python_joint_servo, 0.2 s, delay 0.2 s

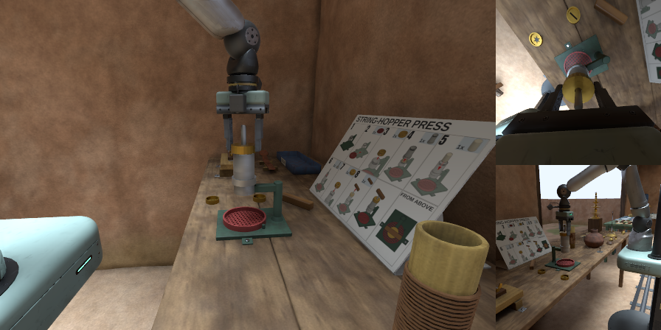R joints -56 20 -22 104 9 57 142, 420 297 964, 0 0 -100, 93 -37 0, 59. Torso joints 457. Base. Camera 382 -229 1052, 9 96 -25, 100 -9 -1
arm.servo_j([-0.975, 0.353, -0.382, 1.822, 0.153, 0.992, 2.486])
arm.gripper.move(0.059)
torso.move(0.457)
base.move(0.000, 0.000, 0.000)

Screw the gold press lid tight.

arm.servo_j([-1.104, 0.378, -0.546, 1.819, 0.225, 1.006, 2.989])
arm.gripper.move(0.049)
